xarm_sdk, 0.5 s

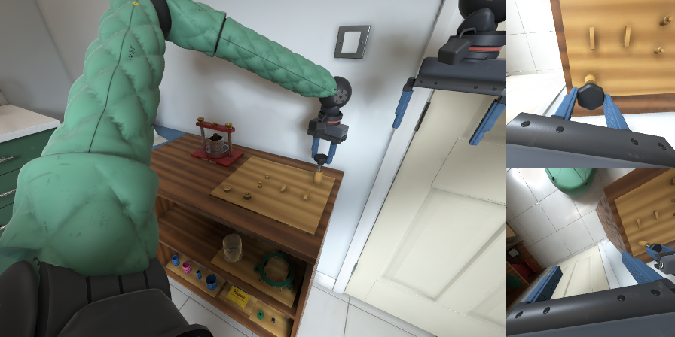R 639 62 1110, 0 0 -100, 0 100 0, 110. L 734 305 915, 0 0 -100, 6 100 0, 46. Camera 128 63 1262, 62 57 -54, 68 -74 0
right.set_servo_cartesian([638.7, 61.8, 1109.6, -179.8, -0.1, 180.0])
right.set_gripper_position(850)
left.set_servo_cartesian([733.8, 304.8, 915.2, -179.8, -0.2, 176.8])
left.set_gripper_position(355)

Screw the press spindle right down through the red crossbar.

right.set_servo_cartesian([638.5, 62.0, 1109.7, -179.8, -0.2, 180.0])
left.set_servo_cartesian([718.6, 365.8, 998.4, -180.3, 0.0, 196.5])
left.set_gripper_position(309)
